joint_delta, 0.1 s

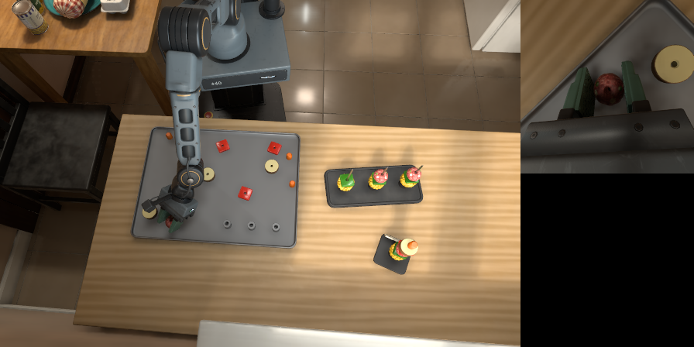R joints 15 50 96 -107 22 -49, 622 -217 874, 50 -50 -70, -71 -70 -1, 34. Torso joints 522. Camera 882 50 1865, -35 1 -94, 12 99 -4

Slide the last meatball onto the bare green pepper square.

R497461516562496437495
